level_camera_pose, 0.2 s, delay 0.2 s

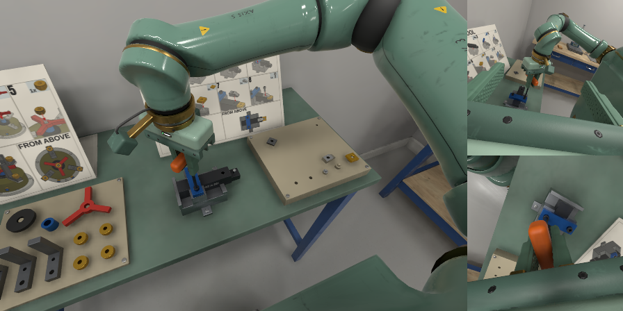R -89 338 258, 1 100 0, -88 1 47, 17. L -334 130 153, 91 7 41, 41 -12 -90, 110. Base. Head -21 50. Camera 484, 0 76 64, 100 0 0
R478584315501600500412501547017 L417532288591507541541488410110 B500500500 E500500

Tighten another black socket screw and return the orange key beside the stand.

R477585315501600500425501566000 L416532288
